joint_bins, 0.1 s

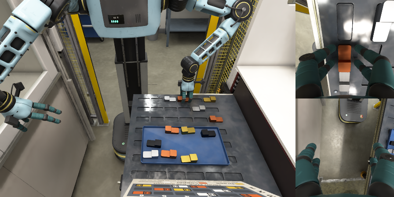R joints 109 -11 136 72 52 80 45, 490 -324 235, -27 21 -94, -2 97 23, 112, tips 19 -66 131, 19 66 131, -19 66 131, -19 -66 131. L joints 52 79 -114 129 -144 56 65, 223 301 34, 0 5 -100, 99 -11 0, 36, tips 19 27 131, 19 -26 131, -19 -29 130, -19 29 130. Torso joints 812. Base. Camera 910 37 721, -71 5 -70, 8 100 -1

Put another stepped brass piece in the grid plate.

128 128 128 128 128 128 128 255 128 128 128 128 128 128 128 128 128 128 128 128 128 128 128 128 128 128 128 84 128 128 128 128 128 128 128 128 128 128 128 128 128 128 128 128
